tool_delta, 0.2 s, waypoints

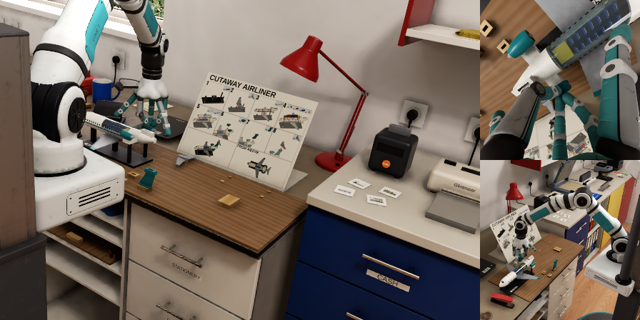R -221 531 1479, 0 100 1, 54 -1 84, 7, tips 0 -10 145, 105 -35 136, 6 11 146, -7 10 146, -107 -35 134. Base. Camera 661, 5 39 92, 99 -13 0

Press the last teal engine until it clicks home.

R499498516501499500493t500504499i504499496m498495498r503495497l501500502 B500500500
